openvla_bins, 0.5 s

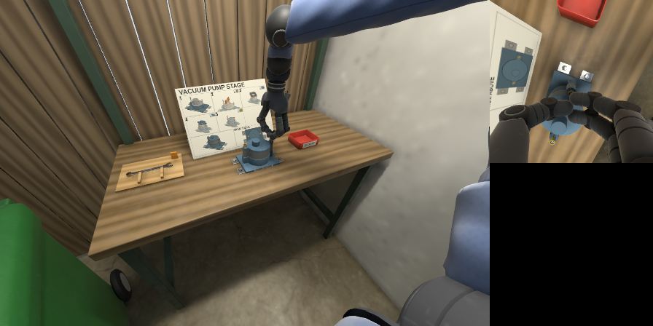R 104 -112 698, -1 78 63, 63 49 -60, 0, tips 0 -9 156, 15 6 158, -15 5 158. Base. Head -13 39. Camera 474, 0 -77 -63

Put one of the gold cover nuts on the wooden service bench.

128 128 128 128 128 128 24 128 116 131 128 137 130 128 137 130 128 128 128 128 128
